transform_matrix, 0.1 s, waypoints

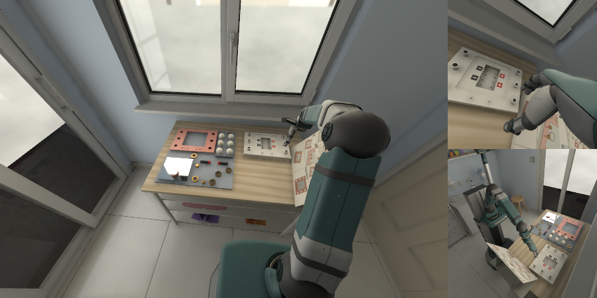R 666 -97 951, -11 17 -98, 91 -38 -17, 76, tips 15 1 124, 21 92 125, 4 92 125. Base. Head 7 47. Camera 19 183 1534, 67 8 -73, 12 -99 0
matrix: 0.401 0.909 -0.112 0.666 0.909 -0.380 0.172 -0.097 0.114 -0.171 -0.979 0.951; gripper: 0.076; thumb: 0.015 0.001 0.124; index: 0.021 0.092 0.125; middle: 0.004 0.092 0.125
base: 0.000 0.000 0.000
head: 0.120 0.824

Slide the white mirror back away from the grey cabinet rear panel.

matrix: 0.141 0.989 -0.036 0.688 0.989 -0.140 0.044 -0.043 0.038 -0.042 -0.998 0.887; gripper: 0.075; middle: 0.004 0.093 0.125
